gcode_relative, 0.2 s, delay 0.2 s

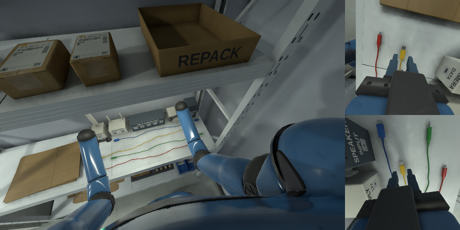R 557 -258 53, 1 -20 -98, -100 -9 0, 27. L 506 345 53, -2 21 -98, 100 7 0, 27. Base. Camera 101 -22 828, 59 -18 -79, -29 -96 0

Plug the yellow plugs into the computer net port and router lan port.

T1 G91 G1 X-0.2 Y0.1 Z-10.6
T2 G91 G1 X0.1 Y0.1 Z-10.9
